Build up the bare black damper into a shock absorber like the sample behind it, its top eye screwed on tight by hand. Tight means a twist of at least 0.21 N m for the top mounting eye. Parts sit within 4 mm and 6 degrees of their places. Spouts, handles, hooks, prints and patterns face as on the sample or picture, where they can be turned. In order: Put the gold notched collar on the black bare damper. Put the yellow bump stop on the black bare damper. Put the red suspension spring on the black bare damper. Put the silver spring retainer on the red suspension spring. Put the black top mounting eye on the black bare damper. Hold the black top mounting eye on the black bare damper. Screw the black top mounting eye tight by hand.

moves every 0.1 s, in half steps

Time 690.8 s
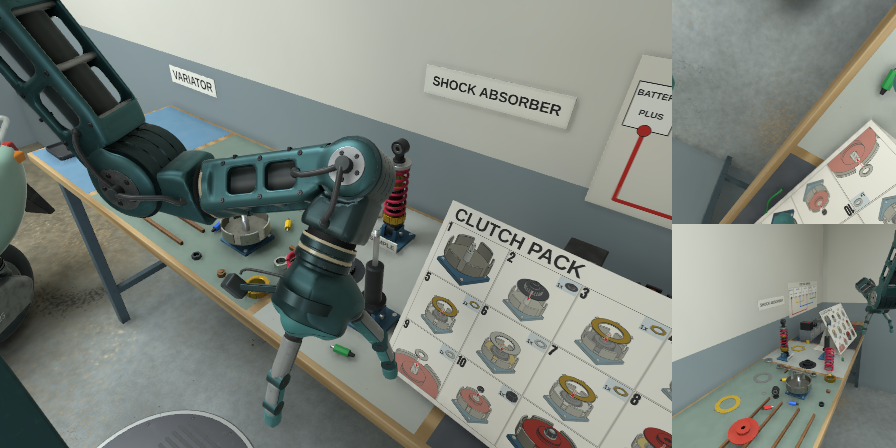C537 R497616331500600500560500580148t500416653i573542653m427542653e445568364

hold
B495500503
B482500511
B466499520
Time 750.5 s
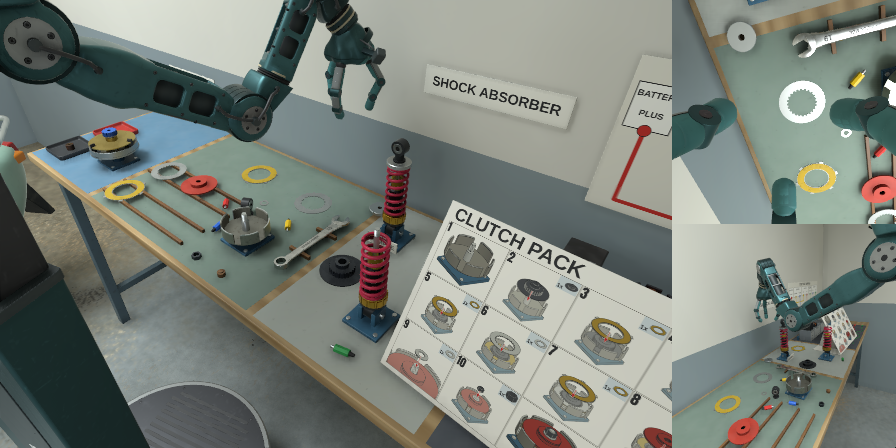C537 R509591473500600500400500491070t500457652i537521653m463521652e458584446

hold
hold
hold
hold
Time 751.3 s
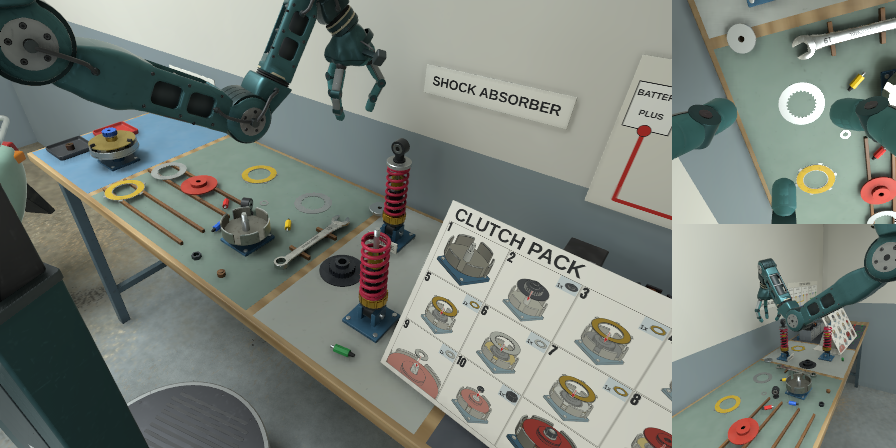C537 R510592473500600500400500490070t500457652i537521653m463521652e458584445

R526548507500490500500
R538564508500488500500
R546582508500486500500
R549592510501482498500
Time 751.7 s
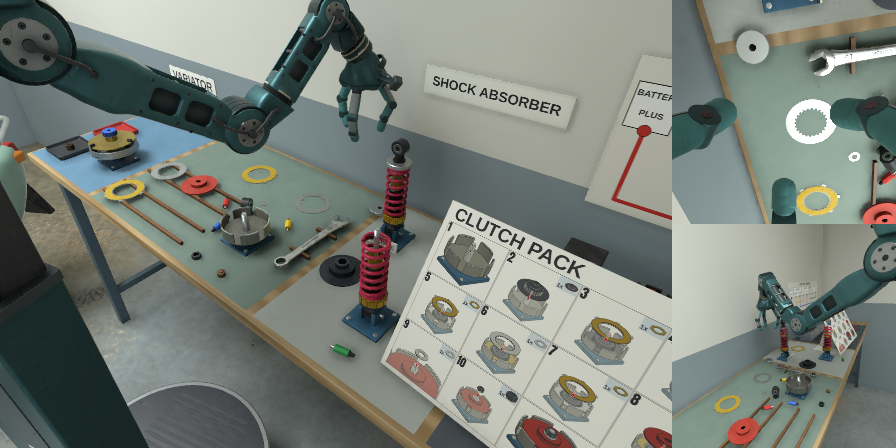C537 R518606474499600499402499481070t500457652i537521653m463521652e458588442

R549598510501484498500
R545600509501490498500
R540602508
R533602507
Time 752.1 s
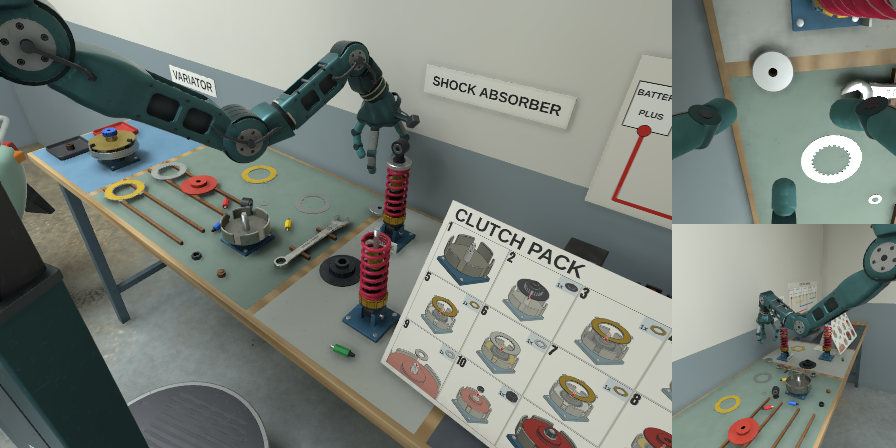C537 R527627476499600500403499475070t500456652i537521653m463521652e458591438

R523596504
R514584502
R507562501
R503542503
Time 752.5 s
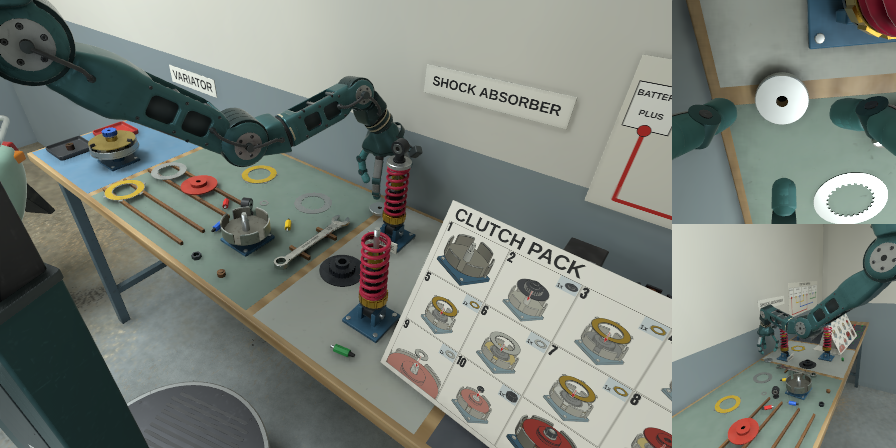C537 R530643477500600500403500475070t500456652i537521653m463521652e457592437

R502520501
hold
hold
R500508500
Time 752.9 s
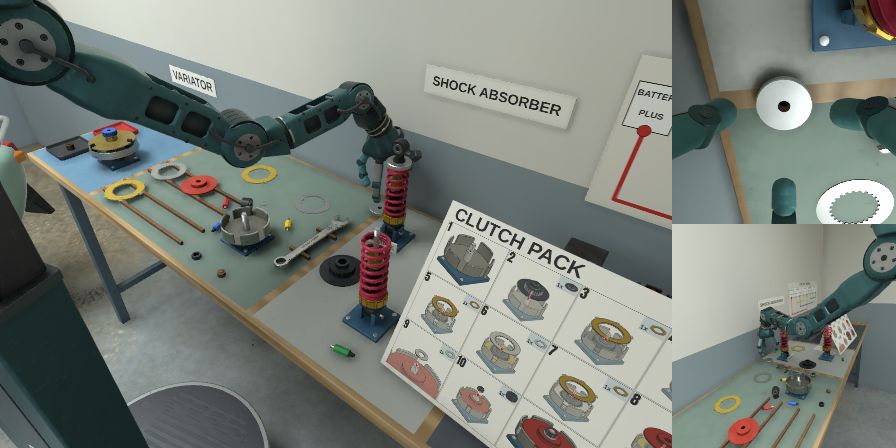C537 R530645477500600500403500475070t500456652i537521653m463521652e457592437

R500520500
R501534498
R503544497
R503546497
